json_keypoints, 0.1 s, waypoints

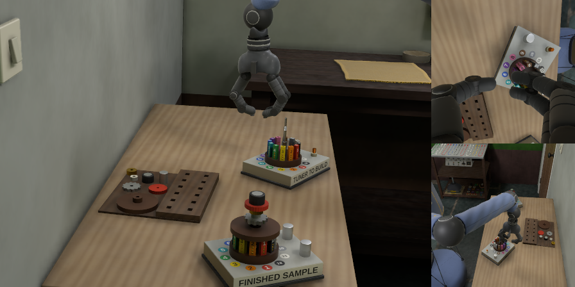R 713 -236 152, -7 3 -100, -95 31 8, 23, tips 0 -23 159, 15 22 160, -15 22 160. Base. Camera 788 1602 718, 2 -94 -33, -100 -3 4
{"arm": {"points": [721.8, -240.2, 271.6, 733.8, -242.9, 150.3, 693.0, -229.6, 153.6], "thumb": [0.0, -23.3, 159.0], "index": [15.2, 22.3, 160.1], "middle": [-15.2, 22.1, 160.2]}, "base": [0.0, 0.0, 0.000]}

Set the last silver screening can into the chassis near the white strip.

{"arm": {"points": [813.8, -181.5, 271.2, 826.4, -191.9, 150.4, 795.6, -162.2, 152.2], "thumb": [0.0, -22.9, 158.5], "index": [15.2, 22.4, 160.0], "middle": [-15.2, 22.2, 160.1]}, "base": [-0.1, 0.6, 0.001]}
